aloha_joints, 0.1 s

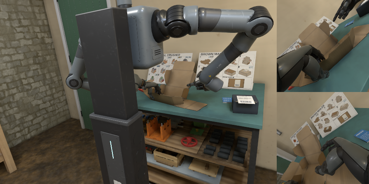R joints 48 80 -102 122 105 36 49, 463 -164 134, 21 94 -27, 95 -26 -18, 36, tips 17 10 124, 27 83 125, 6 44 75, -13 40 67. L joints -16 37 -48 116 -37 -33 56, 405 76 58, 34 -9 -94, -86 38 -34, 34, tips 17 -22 124, 26 -72 125, 6 -72 125, -15 -72 121. Torso joints 760. Base. Camera -665 -506 482, 79 53 -30, 53 -84 -10
[-0.281, 0.639, -0.845, 2.018, -0.648, -0.582, 0.984, 0.36, 0.017, -0.022, 0.124, 0.026, -0.072, 0.125, 0.006, -0.072, 0.125, -0.015, -0.072, 0.121, 0.832, 1.399, -1.774, 2.134, 1.840, 0.625, 0.864, 0.38, 0.017, 0.010, 0.124, 0.027, 0.083, 0.125, 0.006, 0.044, 0.075, -0.013, 0.040, 0.067, 0.760, 0.000, 0.000, 0.000]

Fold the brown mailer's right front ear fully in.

[-0.279, 0.639, -0.845, 2.017, -0.646, -0.583, 0.983, 0.33, 0.017, -0.024, 0.124, 0.025, -0.069, 0.125, 0.006, -0.070, 0.125, -0.014, -0.069, 0.121, 0.832, 1.399, -1.773, 2.133, 1.840, 0.625, 0.864, 0.38, 0.017, 0.010, 0.124, 0.027, 0.083, 0.125, 0.006, 0.044, 0.075, -0.013, 0.040, 0.066, 0.760, 0.000, 0.000, 0.000]
